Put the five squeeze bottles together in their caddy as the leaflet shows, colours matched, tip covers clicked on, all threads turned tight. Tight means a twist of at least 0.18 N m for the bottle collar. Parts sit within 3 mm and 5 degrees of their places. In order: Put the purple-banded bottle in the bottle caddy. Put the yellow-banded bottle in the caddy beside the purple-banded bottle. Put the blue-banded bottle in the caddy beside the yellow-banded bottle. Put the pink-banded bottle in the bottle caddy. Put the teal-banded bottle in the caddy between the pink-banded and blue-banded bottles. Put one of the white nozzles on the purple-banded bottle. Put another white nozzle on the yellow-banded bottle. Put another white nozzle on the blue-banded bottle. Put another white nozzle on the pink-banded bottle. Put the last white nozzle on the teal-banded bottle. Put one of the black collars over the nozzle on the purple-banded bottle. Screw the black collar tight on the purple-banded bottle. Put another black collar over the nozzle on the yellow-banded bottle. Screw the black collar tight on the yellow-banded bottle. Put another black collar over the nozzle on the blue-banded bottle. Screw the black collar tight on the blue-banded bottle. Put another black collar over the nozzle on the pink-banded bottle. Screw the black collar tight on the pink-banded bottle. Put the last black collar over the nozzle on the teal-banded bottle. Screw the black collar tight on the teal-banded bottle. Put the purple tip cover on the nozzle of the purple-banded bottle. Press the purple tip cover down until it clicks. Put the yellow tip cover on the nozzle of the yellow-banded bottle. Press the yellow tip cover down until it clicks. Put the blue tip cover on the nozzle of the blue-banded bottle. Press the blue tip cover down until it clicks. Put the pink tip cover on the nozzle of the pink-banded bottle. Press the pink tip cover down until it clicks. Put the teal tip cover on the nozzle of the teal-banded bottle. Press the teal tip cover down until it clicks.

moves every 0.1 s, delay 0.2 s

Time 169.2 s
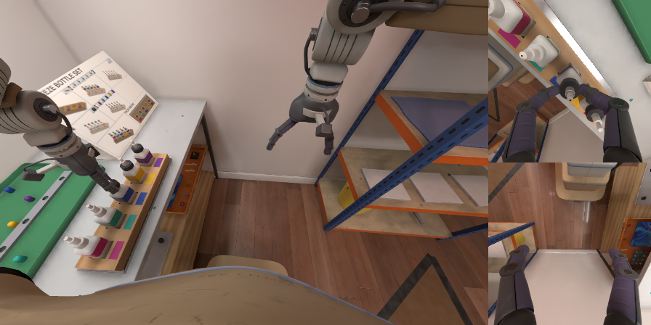C552 R535577323500600500401500511126t500426646i500574647e576502289 L405600309498600499441500580026t500522645i500479646e445492296

L500499499501555500500
L500499499500555501500
L499499499500554501500e501503502
L500499499500554500500
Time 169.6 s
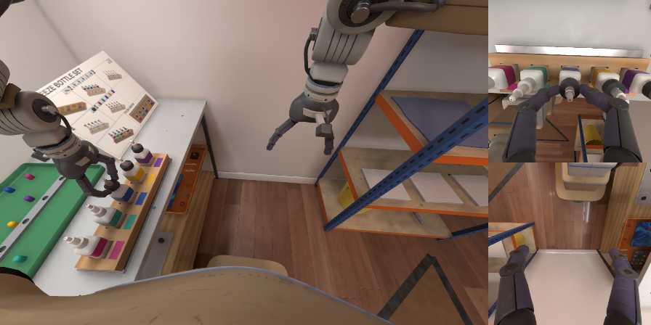C552 R535577323500600500401500511126t500426646i500574647e576502289 L405600309498600500518500598026t500522645i500479646e447493296

L500499499500555500500
L500499499500555500500e500503502
L500499499500555500500
L500499499500555501500
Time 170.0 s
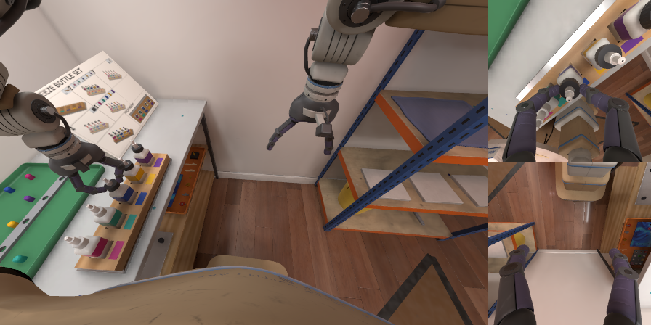C552 R535577323500600500401500510126t500426646i500574647e576502289 L405600309498600501577500563026t500522645i500479646e447494297

L500499499500555501500e500503503
L501499499500555500500
L501499499500554500500
L500499499500555501500t500479492i500531486
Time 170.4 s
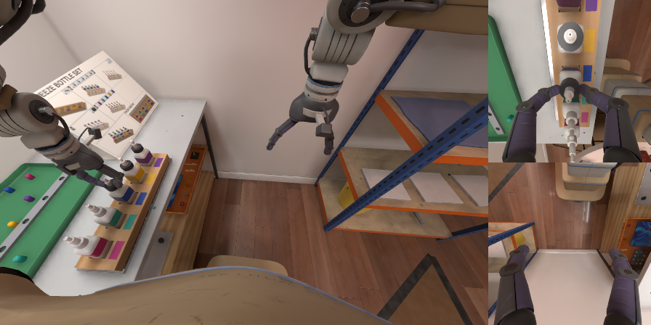C552 R535577323500600500401500510126t500426646i500574647e576502289 L405600309500600502599501487026t500522645i500479646e447495297

L500499499500556501500t500493498i500512497e500504502
L501499499500549500500t500501500i500499500
L501499499500517500500t500503500i500497500
L500499499499483500500t500504500i500495500
